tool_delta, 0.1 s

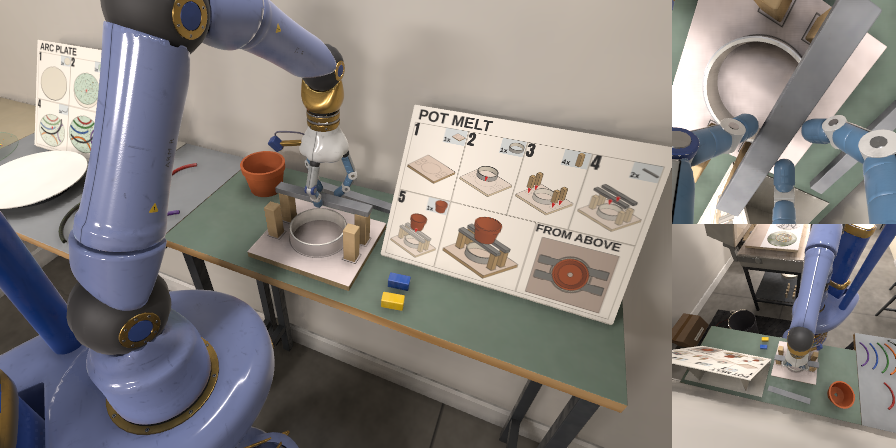R -36 497 685, -2 100 -2, 43 3 90, 37, tips 0 -31 147, 21 12 145, -21 13 145. Base. Camera 606, -2 65 76, 100 3 0

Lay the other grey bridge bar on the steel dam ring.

R499507481500500500517t500496500i509505502m490505502
